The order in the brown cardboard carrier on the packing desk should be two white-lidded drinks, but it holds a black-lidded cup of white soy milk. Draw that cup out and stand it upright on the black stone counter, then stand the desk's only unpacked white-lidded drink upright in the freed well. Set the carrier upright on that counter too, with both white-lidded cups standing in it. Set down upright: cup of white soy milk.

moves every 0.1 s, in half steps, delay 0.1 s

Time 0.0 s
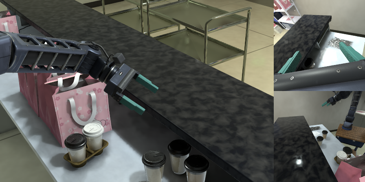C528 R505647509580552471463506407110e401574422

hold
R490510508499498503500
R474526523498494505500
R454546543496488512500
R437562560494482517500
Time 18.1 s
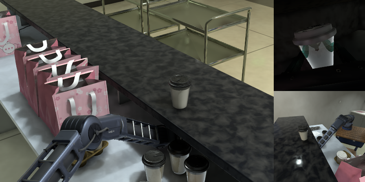C528 R573750613599502512512500401080e448682523

R500500500500500500495
hold
R500500500500500500495
hold
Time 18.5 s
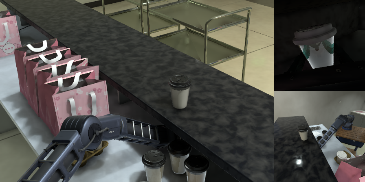C528 R573750613599502512512500401075e448683523

hold
R500500500500500500495
hold
hold
R500500500500500500505
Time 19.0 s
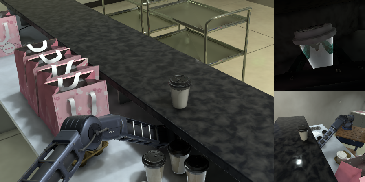C528 R573750613599502512512500401072e448683523

hold
hold
R500502500
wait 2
R477494496
R452488492500498500500
R413486490500496500500
R393488489500494500500
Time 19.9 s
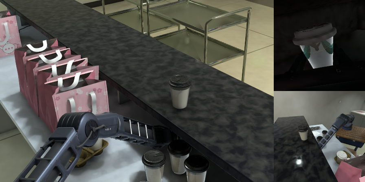C528 R568750612599502513513500401072e446680524

R501496497501500497500
hold
hold
hold
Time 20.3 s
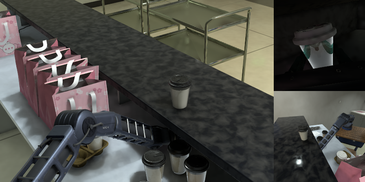C528 R567750612599502514514500401072e444677524

hold
hold
R503496501501500497500
R505496502502500493500
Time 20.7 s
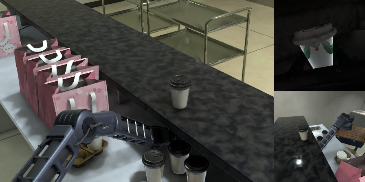C528 R567750612599502514514500401072e444677524

R503496501502500493500
R496498500
R489498498
R486498497
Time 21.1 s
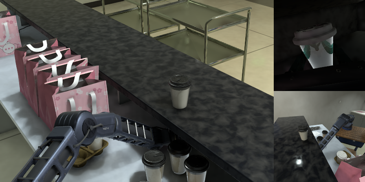C528 R567749612599499514514500401072e443679524

R486498497
R487498499
R487496499499498498500
R487496499
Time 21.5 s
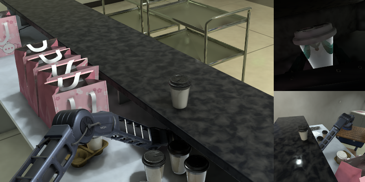C528 R564750612599499514514500401072e442677525

R486496497
R489498498
hold
hold
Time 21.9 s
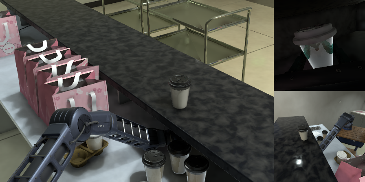C528 R562749611599499515515500401072e440676525

hold
R476498498502498499500
R454498496502496499500
R430498495500496500500
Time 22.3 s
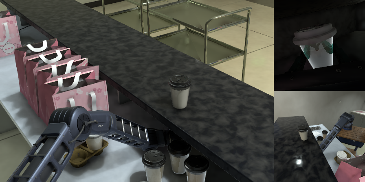C528 R560749611599499515515500401072e439675525

R424498490500496500500
R412498488500492500500
R403498485500488500500
R395496482500486500500
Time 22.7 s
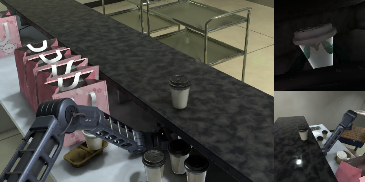C528 R545750610598499520520500402072e430668526

R391494477500484500500
R387490472499480503500
R384486465499476503500
R383480456499474503500
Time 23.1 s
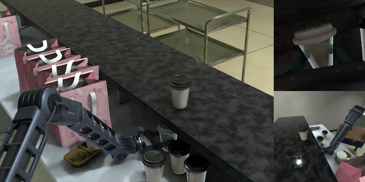C528 R525748606595500531531500405072e418656525

R384478452499472503500
R385474449499474503500
R385474449499474503500
R384472448500478500500
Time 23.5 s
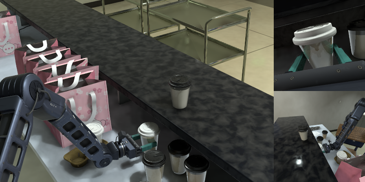C528 R504745597589502546546500411072e407641519

R386472447500478500500
R386472447500482500500
R386472447500482500500
R386470447500484500500
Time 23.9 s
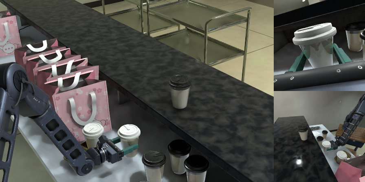C528 R483740588582502557557500418072e399628512

R385470449502484499500
R381470457502484499500e448454460
R377474467501484497500e445460463
R374476490499482498500e445468467
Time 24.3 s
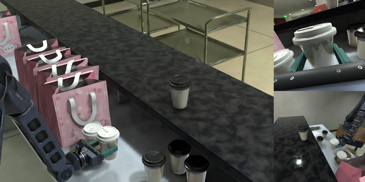C528 R462735579575502566566500425072e390618504

R375480513500482500500e450476474
R381488543500480500500e454490485
R392492560500482500500e460500496
R417498563500484500500
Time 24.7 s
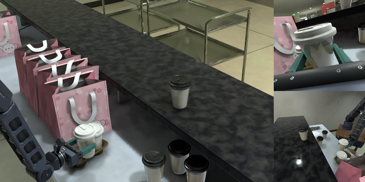C528 R440732582567502574574500433072e381613499

R439498555500490500500
R470498533502494499500
R487498516
hold
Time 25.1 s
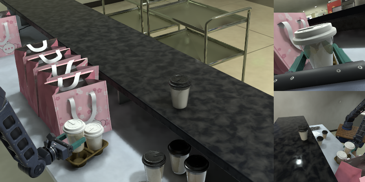C528 R430732591563502578578500437072e377615500

hold
hold
R499516498
R499534498
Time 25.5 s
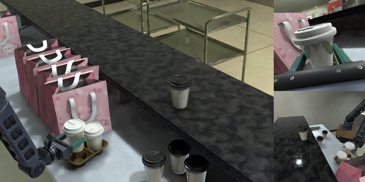C528 R430732591563502578578500437072e377615500

R499552498
R499558498
R497558499
R498554501e492544535
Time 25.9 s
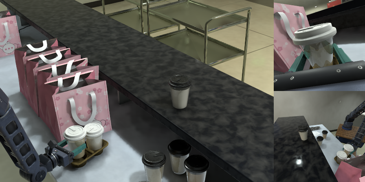C528 R430741591563502578578500437072e377621506

R500542500e491536527
R500530500
hold
R500506500
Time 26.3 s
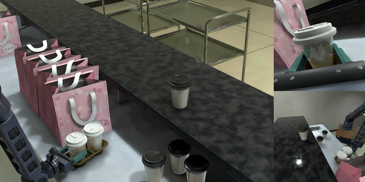C528 R429749591563502578578500437072e375628511

hold
hold
R500500500
R500502500
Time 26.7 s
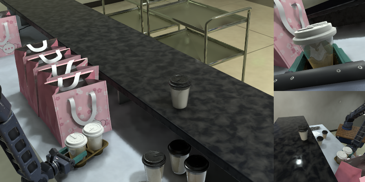C528 R429749591563502578578500437072e375629512

hold
hold
R500498500
hold
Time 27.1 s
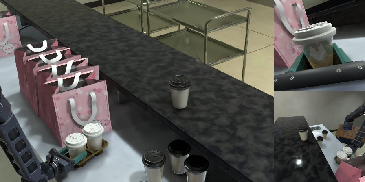C528 R429749591563501578578500437072e375629512

hold
hold
R500500500500500500538
hold
hold
